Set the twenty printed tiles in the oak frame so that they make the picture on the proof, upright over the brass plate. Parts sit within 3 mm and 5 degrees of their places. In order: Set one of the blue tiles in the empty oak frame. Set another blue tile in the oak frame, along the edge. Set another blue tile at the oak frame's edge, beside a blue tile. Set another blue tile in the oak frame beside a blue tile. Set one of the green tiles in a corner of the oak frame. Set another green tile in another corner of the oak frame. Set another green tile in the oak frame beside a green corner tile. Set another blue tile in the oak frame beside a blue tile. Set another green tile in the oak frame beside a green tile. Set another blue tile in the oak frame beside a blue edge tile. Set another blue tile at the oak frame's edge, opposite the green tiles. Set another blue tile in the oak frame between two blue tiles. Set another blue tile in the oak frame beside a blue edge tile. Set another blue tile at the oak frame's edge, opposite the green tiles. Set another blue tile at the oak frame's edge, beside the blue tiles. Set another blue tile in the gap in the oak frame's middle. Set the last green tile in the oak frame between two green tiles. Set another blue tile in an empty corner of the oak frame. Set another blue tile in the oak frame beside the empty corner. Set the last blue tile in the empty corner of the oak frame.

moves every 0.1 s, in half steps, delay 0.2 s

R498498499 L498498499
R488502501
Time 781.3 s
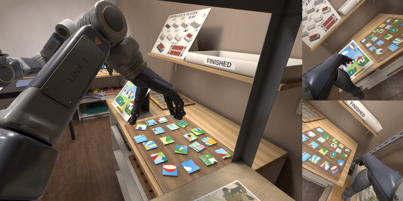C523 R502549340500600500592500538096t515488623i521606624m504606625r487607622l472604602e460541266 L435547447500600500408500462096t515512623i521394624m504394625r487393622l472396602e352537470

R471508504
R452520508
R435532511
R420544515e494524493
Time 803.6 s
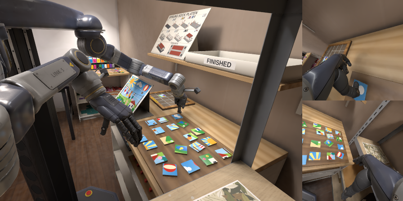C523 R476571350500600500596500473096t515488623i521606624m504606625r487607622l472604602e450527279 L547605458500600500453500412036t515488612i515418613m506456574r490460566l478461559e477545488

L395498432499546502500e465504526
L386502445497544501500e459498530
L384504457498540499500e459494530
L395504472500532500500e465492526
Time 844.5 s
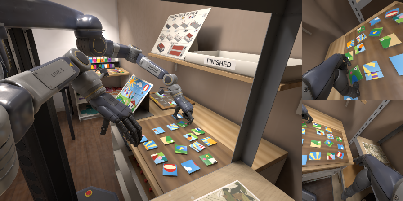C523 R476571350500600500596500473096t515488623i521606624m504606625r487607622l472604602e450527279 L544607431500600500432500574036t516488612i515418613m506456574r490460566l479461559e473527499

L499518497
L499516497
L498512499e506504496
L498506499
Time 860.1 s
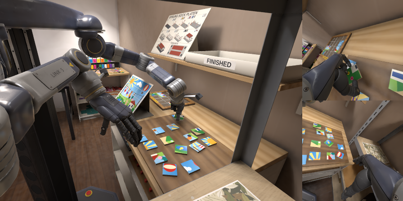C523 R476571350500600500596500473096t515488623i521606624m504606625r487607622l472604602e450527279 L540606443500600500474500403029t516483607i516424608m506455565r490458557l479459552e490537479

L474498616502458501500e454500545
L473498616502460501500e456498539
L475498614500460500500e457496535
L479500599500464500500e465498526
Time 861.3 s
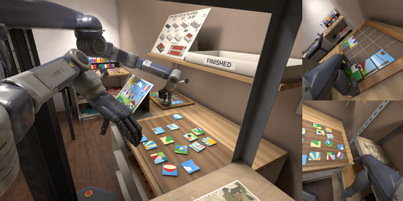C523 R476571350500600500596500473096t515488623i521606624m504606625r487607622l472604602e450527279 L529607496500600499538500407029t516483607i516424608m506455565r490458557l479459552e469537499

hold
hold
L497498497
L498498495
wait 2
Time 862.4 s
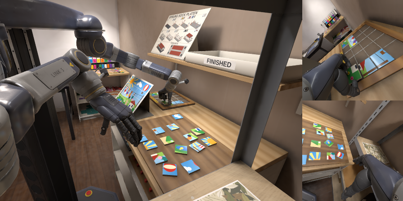C523 R476571350500600500596500473096t515488623i521606624m504606625r487607622l472604602e450527279 L529608496500600500538500407029t516483607i516424608m506455565r490458557l479459552e469537498

L497508497
L498504495
L497502497
L497500497
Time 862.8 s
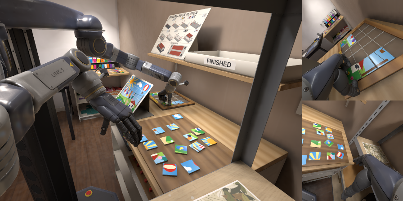C523 R476571350500600500596500473096t515488623i521606624m504606625r487607622l472604602e450527279 L529611496500600500538500407029t516483607i516424608m506455565r490458557l479459552e469539498

hold
hold
Lt500497499i500504498r500499500
L498496499t500499500i500501500r500499500
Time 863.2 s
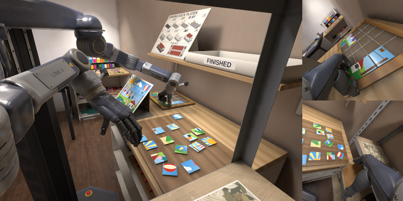C523 R476571350500600500596500473096t515488623i521606624m504606625r487607622l472604602e450527279 L529611496500600500538500407029t516483607i516424608m506455565r490458557l479459552e469539497

L498492499t500501500i500499500r500501500
L498490499t500502500i500498500r500501500
L496486499t499504502i499496502
L497482497t499505505i499495505m500501504r500500503l500501503
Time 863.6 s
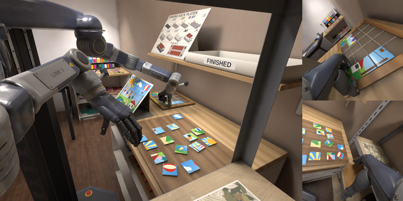C523 R476571350500600500596500473096t515488623i521606624m504606625r487607622l472604602e450527279 L529611496500600500538500407029t516483607i516424608m506455565r490458558l479459552e469539497

L498480482500508500500t499503504m500501507r500500504
L499478463500518500500m500501507r500501503e506486502
L501478441500532500500m500500505r500500502l500500502e508484501
L502480420500544500500m500500503r500500502e514488497
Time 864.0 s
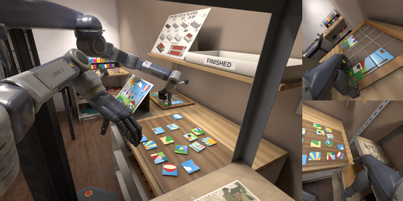C523 R476571350500600500596500473096t515488623i521606624m504606625r487607622l472604602e450527279 L529608494500600500536500407036t515488611i515418612m506456568r490459560l478460554e469538498

L500484400500554500500r500500502l500500502e521492490
L500488389500560500500r500500502e527492484
L502490386500562500500r500500502l500500502e533492480
L502492386500562500500r500500502e539492474
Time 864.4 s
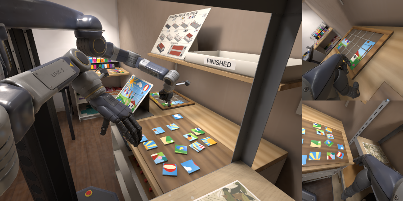C523 R476571350500600500596500473096t515488623i521606624m504606625r487607622l472604602e450527279 L529604477500600500504500400036t515488612i515418613m506457574r490459563l478460556e472535498

L502494386497562501500e541490470
L502494386497562501500r500500501l501501502e542490466
L502496384498562499500e544492461
L502498384500562500500l501501501e543496458
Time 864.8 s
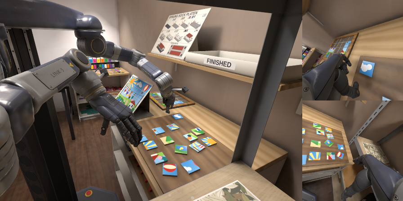C523 R476571350500600500596500473096t515488623i521606624m504606625r487607622l472604602e450527279 L530602452500600500457500410036t515488612i515418613m506457574r490459565l478460558e480533492

L502500386500562500500e543494454
L502502386498562499500e541490453
L502504386498562499500e538492450
L502506386498562499500e534494448
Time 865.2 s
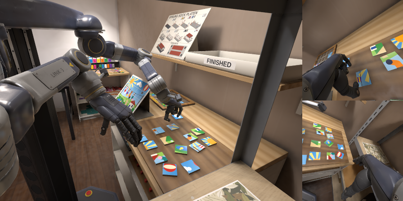C523 R476571350500600500596500473096t515488623i521606624m504606625r487607622l472604602e450527279 L531602426499600501420500440036t515488612i515418613m506457574r490459566l479461560e490531483

L502508386498562499500e532494448
L502508390498562499500e528494446
L502508403498554499500e522498453
L503508422498542499500e517498459
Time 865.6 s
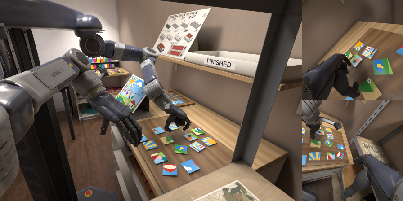C523 R476571350500600500596500473096t515488623i521606624m504606625r487607622l472604602e450527279 L532603400500600500401500484036t515488612i515418613m506457574r490459566l479461560e498529471

L500508447498530499500e510500472
L501506468498518499500e506500483
L499506485498508499500
L499506497
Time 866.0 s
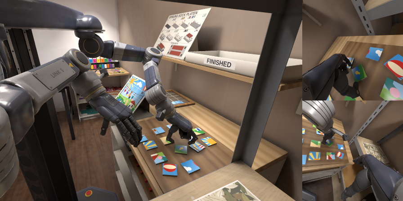C523 R476571350500600500596500473096t515488623i521606624m504606625r487607622l472604602e450527279 L532606382500600500402500518036t515488612i515418613m506457574r490459566l479461560e502528462

L499504502500500500500
L499502502
hold
hold
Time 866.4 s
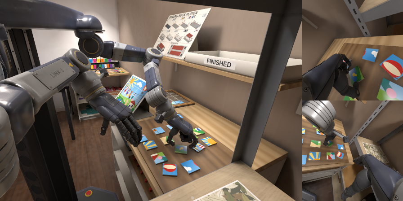C523 R476571350500600500596500473096t515488623i521606624m504606625r487607622l472604602e450527279 L532607380500600500402500522036t515488612i515418613m506457574r490459566l479461560e502529461

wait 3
L497500503
hold
hold
L500498500
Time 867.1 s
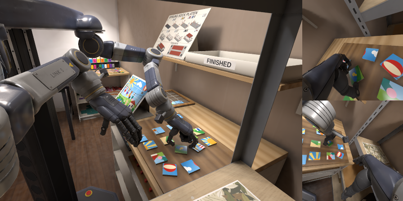C523 R476571350500600500596500473096t515488623i521606624m504606625r487607622l472604602e450527279 L532607381500600500402500521036t515488612i515418613m506457574r490459566l479461560e502529461

hold
L498500499
L498508499
L497516497
L497518497
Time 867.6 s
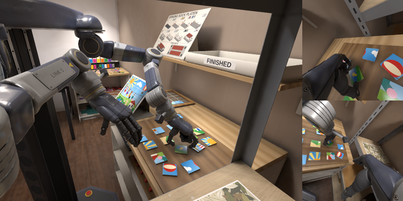C523 R476571350500600500596500473096t515488623i521606624m504606625r487607622l472604602e450527279 L532608381500600500402500522036t515488612i515418613m506457574r490459566l479461560e502529461

L498516499
L500512500
L498506499
L497502501
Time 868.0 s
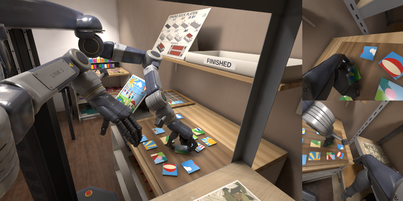C523 R476571350500600500596500473096t515488623i521606624m504606625r487607622l472604602e450527279 L532612380500600500402500522036t515488612i515418613m506457574r490459566l479461560e502532460

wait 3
Lt501495495i501505495
hold
Li501504496
Lt500501500i500499500
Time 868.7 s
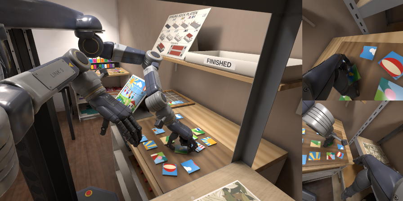C523 R476571350500600500596500473096t515488623i521606624m504606625r487607622l472604602e450527279 L532612380500600500402500522034t515487611i515419612m506457574r490459566l479461560e502532460

Lt500498500i500501500m500500499l500500499
Lt500497500i500503500m500500497r500500497l500500497
L500496500t500496499i500504499
L500492500m500500497l501500497
L497484501t501494498i501505498m500500497r499500497l501499498
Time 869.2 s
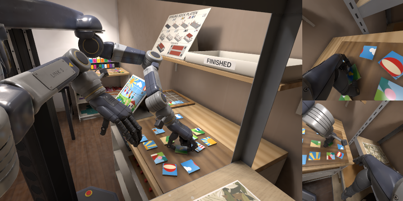C523 R476571350500600500596500473096t515488623i521606624m504606625r487607622l472604602e450527279 L532612380500600500402500522029t516483607i516423608m506456572r491459564l479461558e502532460

L497472501m500500497l500500498e505478504
L498472506500496500500m500500497r500500497l500500498
L500482517500488500500t500496499m500500497r500499497l500500498
L502490535500474500500t499496499m500500497
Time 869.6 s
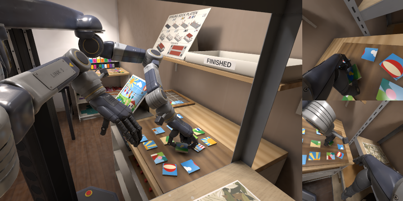C523 R476571350500600500596500473096t515488623i521606624m504606625r487607622l472604602e450527279 L532608380500600500402500521028t517482607i516423608m506456568r490460561l479461555e502530460

L505494551500462500500
L506496566500452500500m500499498r500499499l500499499e489512517
L506498583500444500500e487510525
L505498596500438500500e482512532
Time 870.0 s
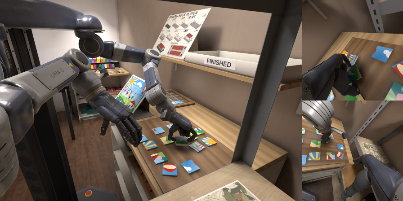C523 R476571350500600500596500473096t515488623i521606624m504606625r487607622l472604602e450527279 L533606389500600500400500498028t516482607i516423608m506456565r490459558l479460553e501531463

L503496601502438501500e479512535
L503496608502438501500e475512540
L500498615500438500500e468512546
L498498621500438500500e464508551
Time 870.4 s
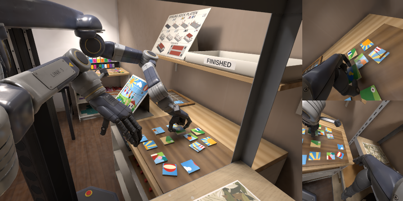C523 R476571350500600500596500473096t515488623i521606624m504606625r487607622l472604602e450527279 L535606410500600500412500453028t516482607i516423608m506455564r490458558l478459553e497533471

L495498624502440501500e460506551
L492498625502444501500e455504552
L490500626502448501500e454500551
L486500625502452501500e449498552
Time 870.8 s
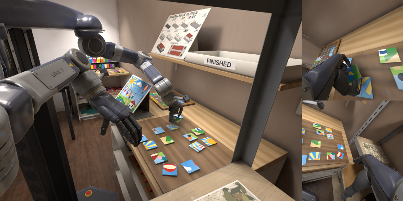C523 R476571350500600500596500473096t515488623i521606624m504606625r487607622l472604602e450527279 L535605438500600499442499418028t516482607i516423608m506455564r490458558l478459553e488535483

L484498624502454501500e449496547
L481498623500456500500e449496541
L479498622501460498500e448494538
L476498619503462499500e450494533
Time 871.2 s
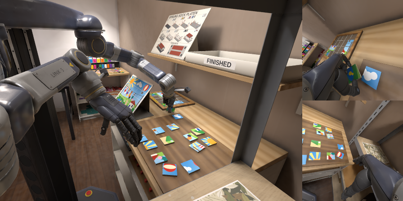C523 R476571350500600500596500473096t515488623i521606624m504606625r487607622l472604602e450527279 L532606466499600500476499403028t516482607i516423608m506455564r490458558l478459553e477535494

L474498616502466501500e451494529
L471498615500468500500e452492525
L467498618500468500500e453492523
L465498619502470501500e457494518
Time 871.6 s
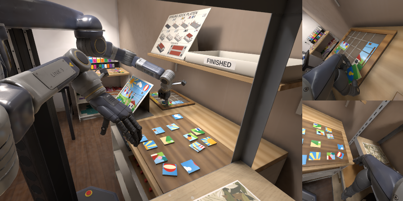C523 R476571350500600500596500473096t515488623i521606624m504606625r487607622l472604602e450527279 L527606493500600500504500400028t516482607i516423608m506455564r490458558l478459553e464533502

L460500620502470501500e460494515
L460498609501474498500e465492513
L465498589501480498500e473494509
L473498567502486501500
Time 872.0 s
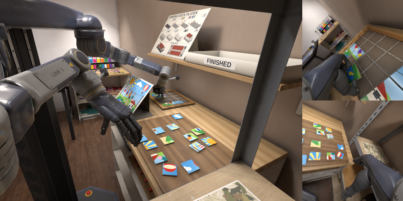C523 R476571350500600500596500473096t515488623i521606624m504606625r487607622l472604602e450527279 L519606519500600500528500404028t516482607i516423608m506455564r490458558l478459553e454532507

L482498544502490501500
L489502524
L495506507500498500500
L496506499
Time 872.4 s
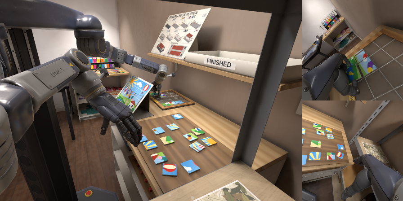C523 R476571350500600500596500473096t515488623i521606624m504606625r487607622l472604602e450527279 L514606533500600500537500407028t516482607i516423608m506455564r490458558l478459553e449531508

hold
hold
hold
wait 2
L499496497
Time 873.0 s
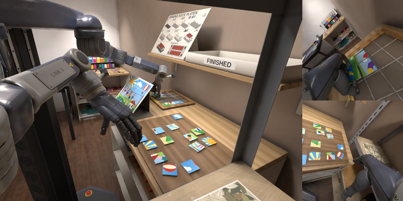C523 R476571350500600500596500473096t515488623i521606624m504606625r487607622l472604602e450527279 L514608533500600500538500407028t516482607i516423608m506455564r490458558l478459553e449532508

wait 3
L498504499
L500510500
L501514498
L498512499
L496508499
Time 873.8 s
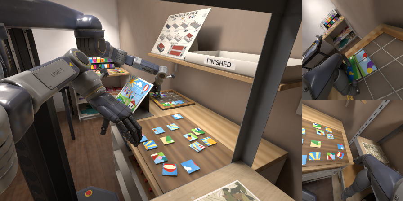C523 R476571350500600500596500473096t515488623i521606624m504606625r487607622l472604602e450527279 L514609533500600500538500407028t516482607i516423608m506455564r490458558l478459553e450532508

L496504499
L496500499
L496500499
hold
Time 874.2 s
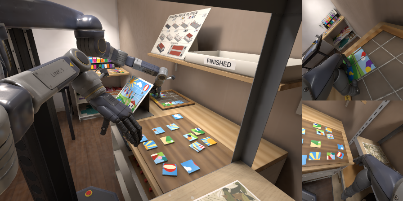C523 R476571350500600500596500473096t515488623i521606624m504606625r487607622l472604602e450527279 L514611533500600500538500407029t516482607i516423608m506455564r490458558l478459553e450534507

hold
L497498497t500496499i501504499
L497496497t500499500i500501500
L498492499t500501500i500499500
L498490499t499502500i499498501
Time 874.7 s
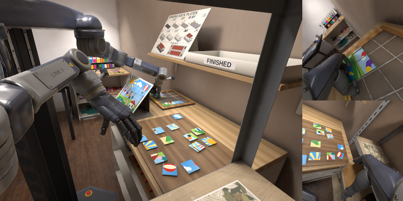C523 R476571350500600500596500473096t515488623i521606624m504606625r487607622l472604602e450527279 L514611533500600500538500407029t516483607i517423608m506455564r490458558l478459553e450534507

L498486499t499504503i499496504
L499484497t499505504i499496505m500501504r500500502l500500502
L506484485501504498500m500500506e508488503
L516486468501510498500t500502502m500500506r500502506l500501505
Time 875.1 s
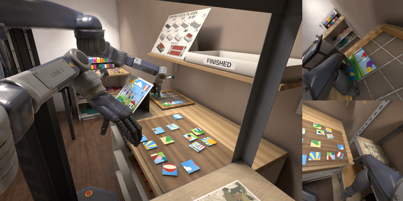C523 R476571350500600500596500473096t515488623i521606624m504606625r487607622l472604602e450527279 L514609533500600500538500407033t515485609i516420611m506455564r490458558l478459553e450533508

L528490446501516498500m500500506
L540496427501520498500r500501505l501501504
L548500411501526496500r500500502
L552500400501530496500m500500501r500500502e544502484
